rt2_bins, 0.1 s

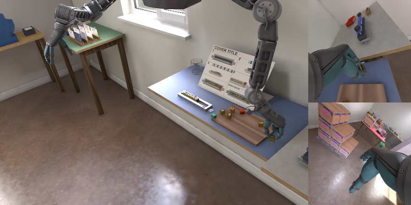R 583 -254 430, 0 0 -100, 100 0 0, 96, tips 15 -12 123, 21 106 124, 4 106 125, -13 107 122. L 141 683 49, 0 1 -100, 20 -98 -1, 10, tips 15 -29 124, 15 -63 126, 7 -44 64, -10 -41 57. Base. Camera 1063 957 891, -54 -63 -56, -68 72 -14

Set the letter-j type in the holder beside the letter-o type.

0 128 128 128 128 128 128 0 128 128 128 128 128 128 128 128 128 128 128 128 125 109 130 126 127 109 255 128 128 128 128 128 128 128 128 128 128 127 128 128 128 128
